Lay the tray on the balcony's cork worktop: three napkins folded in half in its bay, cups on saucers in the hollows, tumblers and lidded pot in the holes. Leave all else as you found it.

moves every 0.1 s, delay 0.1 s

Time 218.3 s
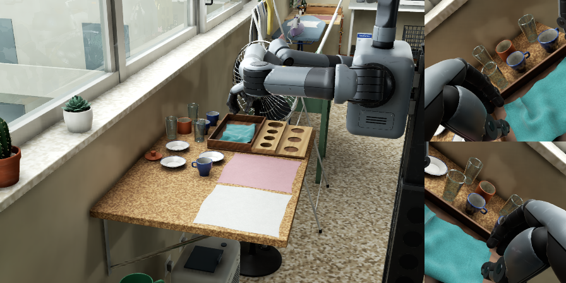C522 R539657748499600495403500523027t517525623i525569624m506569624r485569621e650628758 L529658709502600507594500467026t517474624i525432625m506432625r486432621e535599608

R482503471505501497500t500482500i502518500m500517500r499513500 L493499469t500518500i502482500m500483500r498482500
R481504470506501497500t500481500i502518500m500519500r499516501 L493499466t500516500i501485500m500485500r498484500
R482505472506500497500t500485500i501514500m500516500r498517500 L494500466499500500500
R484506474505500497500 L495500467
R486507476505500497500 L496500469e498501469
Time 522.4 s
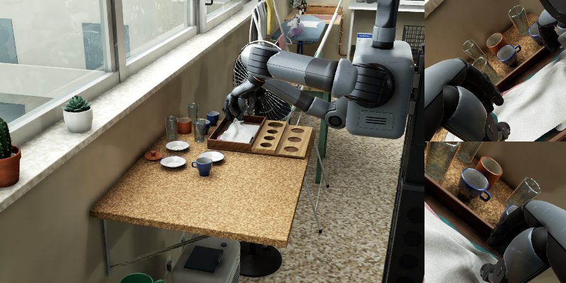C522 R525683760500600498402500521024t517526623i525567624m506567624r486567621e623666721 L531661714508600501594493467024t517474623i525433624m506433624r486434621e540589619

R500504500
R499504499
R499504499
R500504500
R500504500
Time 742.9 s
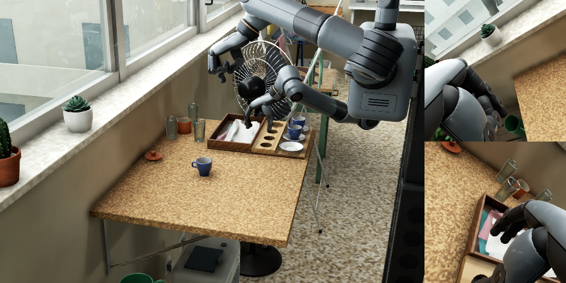C522 R542668693500600500411500545065t517506623i527587625m506587625r487540567e640659704 L510594590500600500600500499000t523456581i523453624m506456575r487460567e589560520

R479500483500486500500e481498509
R479500482499486501500
R479500481499485501500
R479500481500485500500
R479500481500486500500
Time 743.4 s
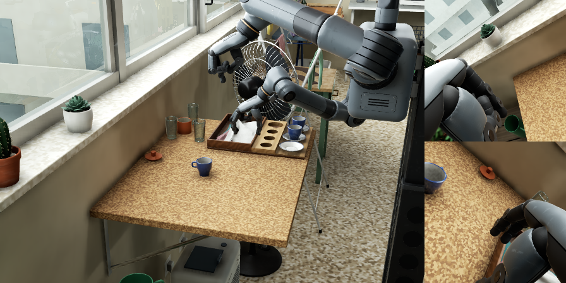C522 R532668684500600500402500522065t517506623i527587625m506587625r487540567e631658707 L510594590500600500600500499000t523456581i523453624m506456575r487460567e589560520

R479501481500486501500
R479501481499486501500
R479500481499486500500
R479500480500485500500
R479501480500485500500e476490507
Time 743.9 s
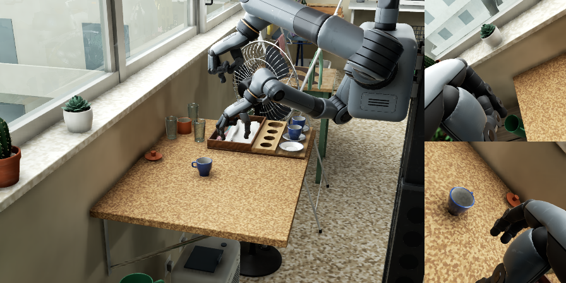C522 R519668672501600500400501492065t517506623i527587625m506587625r487540567e617655707 L510594590500600500600500499000t523456581i523453624m506456575r487460567e589560520

R479502481499486501500e475487512
R479502482499486501500e475487510
R479502482499486500500e476488503
R479502481500486500500
R478503480500486501500e476486499
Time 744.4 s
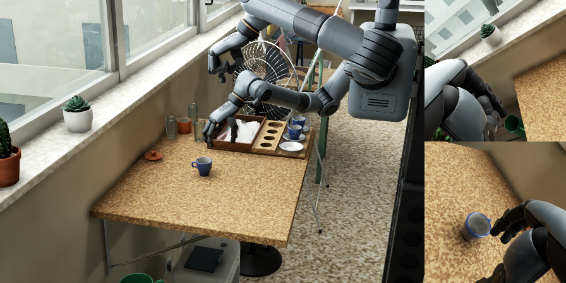C522 R508669662501600500405501467065t517506623i527587625m506587625r487540567e605649710 L510594590500600500600500499000t523456581i523453624m506456575r487460567e589560520

R478505480499486501500e475484501
R480508484499487500500e477482503
R483511487499489500500e480483504
R487510491500492501500e485487501
R492507493500494501500
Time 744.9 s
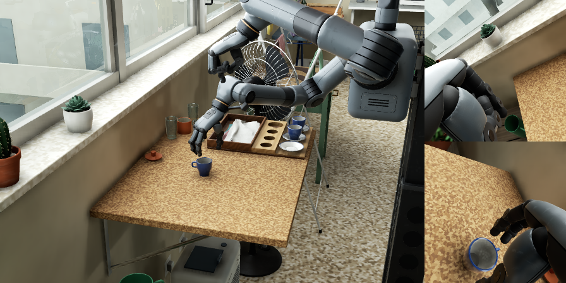C522 R497673652501600500417501444065t517506623i527587625m506587625r487540567e591639710 L510594590500600500600500499000t523456581i523453624m506456575r487460567e589560520

R496504496
R499501499
hold
hold
hold
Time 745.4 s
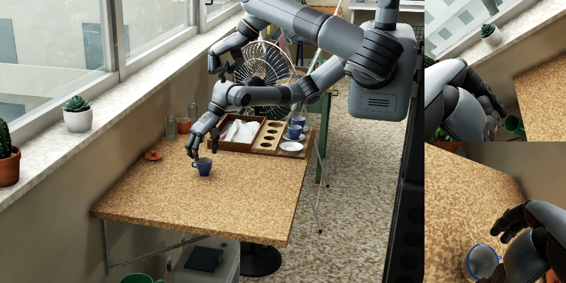C522 R495675650500600500420500440065t517506623i527587625m506587625r487540567e590638710 L510594590500600500600500499000t523456581i523453624m506456575r487460567e589560520

R500502500
R500505500
R500506500
R500506500
R501505500
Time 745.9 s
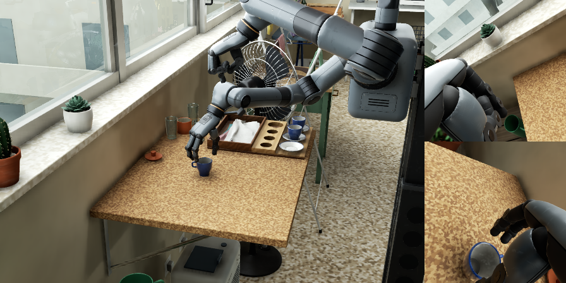C522 R495677650500600500420500441065t517506623i527587625m506587625r487540567e590639709 L510594590500600500600500499000t523456581i523453624m506456575r487460567e589560520

R501505500
R500506500
R500506500
R500506500
R500506500
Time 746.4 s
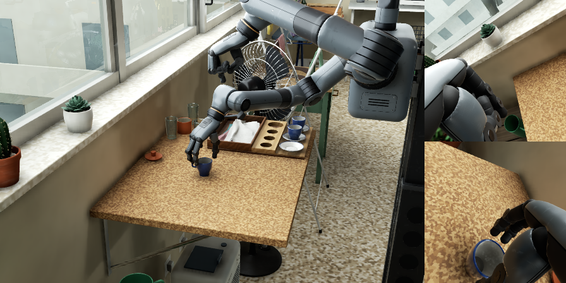C522 R495680650500600500420500441065t517506623i527587625m506587625r487540567e591639709 L510594590500600500600500499000t523456581i523453624m506456575r487460567e589560520

R501506500e499498504
R501506500e498497506
R500505501e498497505
R500504500e498497504
hold
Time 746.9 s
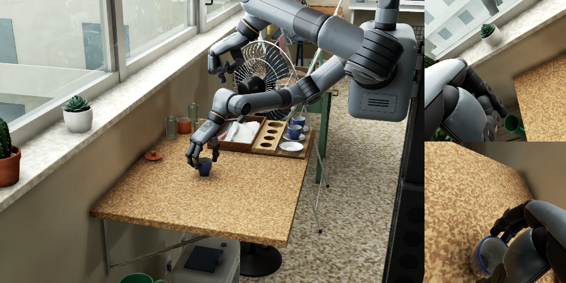C522 R495683650500600500420500441065t517506623i527587625m506587625r487540567e590638711 L510594590500600500600500499000t523456581i523453624m506456575r487460567e589560520

hold
hold
Rt500506500i500495500m500495500
hold
Rt500506500i500495500m500495500
Rt500505500i500495500m500495500
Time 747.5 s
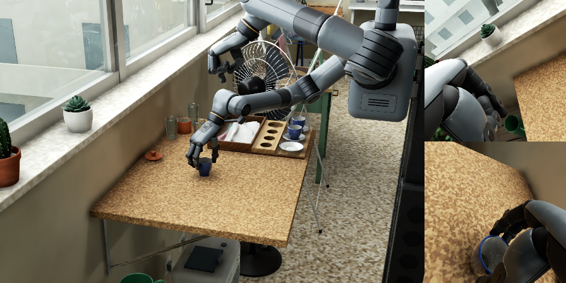C522 R495683650500600500420500441055t517511623i527582625m506583625r487540567e590638711 L510594590500600500600500499000t523456581i523453624m506456575r487460567e589560520

Rt500504500i500495500m500495500
R500500500t500504500i500495500m500495500
Rt499500500i500499500m500499500
Rt500505500i500498500m500498499r500500499
Rt501511499i500496500m500496499r500500497
Rt501514498i500495499m500494498
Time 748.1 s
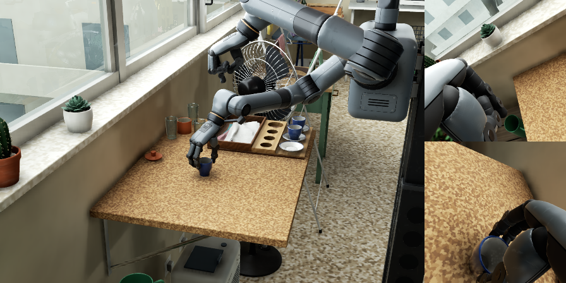C522 R495683650500600500420500441050t517513624i526579625m506579625r487540567e590638711 L510594590500600500600500499000t523456581i523453624m506456575r487460567e589560520

Rr500500497
Rt501514499i499492499m500492499r500500497
Rt501513499r500500497
Rr500500497
Rr500500497
